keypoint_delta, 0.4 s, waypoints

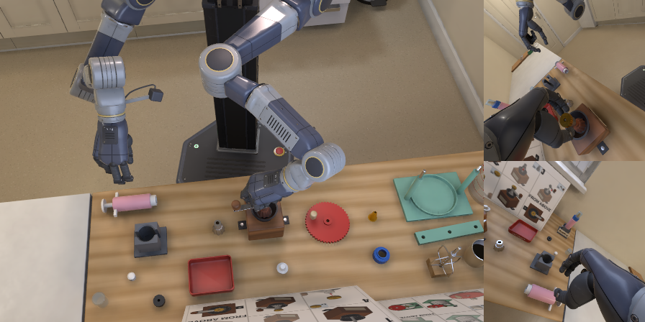R -287 928 545, 0 100 0, -3 0 -100, 32, tips 15 23 124, 23 70 125, 6 70 125, -10 40 66, -21 39 60. L 36 986 491, 0 100 0, 100 0 -8, 32, tips 15 -23 124, 23 -70 125, 6 -70 125, -10 -40 66, -21 -39 60. Base. Camera 1929, -2 85 52, 100 2 0

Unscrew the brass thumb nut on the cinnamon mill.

R500500500500501505500501496t500500500i500500500m500500500r500500500l500500500 L501499499479499470519499531t499500500r500500500l500500500 B500500500
